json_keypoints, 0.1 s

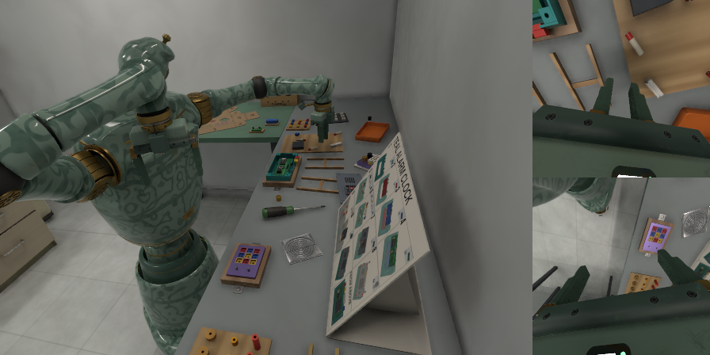R 346 -182 1081, -1 0 -100, 82 57 -1, 110. L 509 493 877, -1 1 -100, 24 97 0, 26. Base. Camera 820 -619 1404, -41 75 -51, 91 41 -12
{"right": {"points": [348.0, -182.0, 1201.5, 293.1, -218.9, 1082.1, 399.7, -144.6, 1080.8]}, "left": {"points": [510.3, 492.6, 997.1, 514.6, 515.6, 877.1, 503.5, 470.9, 877.0]}, "base": [0.0, 0.0, 0.000]}

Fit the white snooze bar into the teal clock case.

{"right": {"points": [348.2, -182.0, 1201.4, 293.1, -219.0, 1082.1, 399.8, -144.6, 1080.7]}, "left": {"points": [532.2, 530.7, 993.4, 529.0, 555.3, 873.8, 531.5, 509.3, 873.1]}}
